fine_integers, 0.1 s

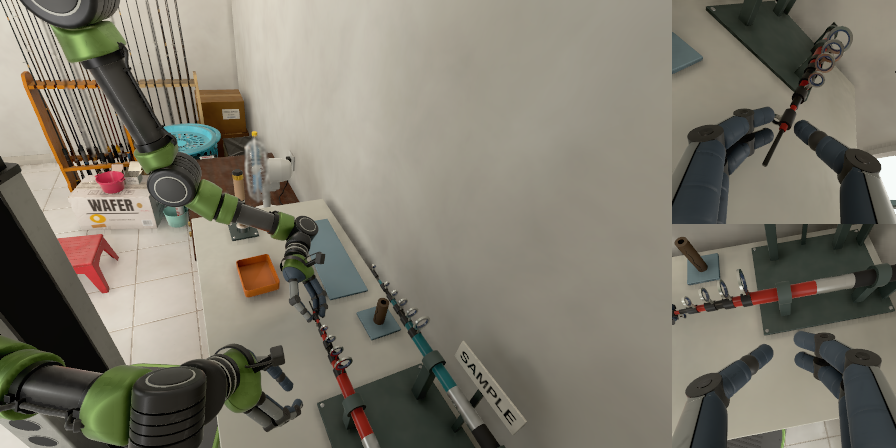R 482 -181 177, 61 16 -78, 28 -96 2, 20, tips 0 -19 145, 12 18 146, -12 17 147. L 516 59 83, 40 -79 -47, -61 -61 50, 19, tips 0 18 146, 12 -18 146, -12 -17 146. Base. Camera 512 -446 747, 5 79 -61, 100 0 9
48196,-18055,17729,-28620,-4225,-10142,1963,0,-1915,14542,1151,1788,14618,-1152,1727,14674,51561,5939,8283,21145,-5315,8622,1866,0,1847,14554,1152,-1761,14647,-1151,-1697,14626,0,0,0

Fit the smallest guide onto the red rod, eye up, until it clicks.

48186,-18057,17735,-28622,-4228,-10141,1975,0,-1957,14579,1151,1799,14612,-1151,1762,14685,51582,5921,8489,21241,-3558,6663,1870,0,1855,14550,1151,-1773,14642,-1152,-1709,14622,-1,7,0
